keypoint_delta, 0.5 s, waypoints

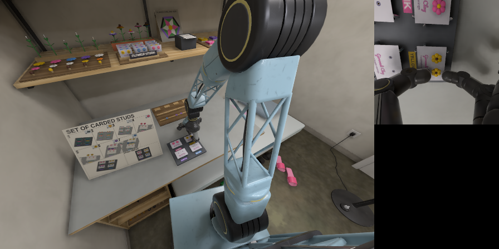R 27 684 542, -3 100 6, -46 -6 89, 19, tips 0 -22 158, 30 118 163, 0 20 160, -30 116 164. Base. Camera 1496, 0 72 69, 100 0 0

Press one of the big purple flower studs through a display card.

R483470532503499496499499504t500500500i500507494m500500500r500509493 B500500500
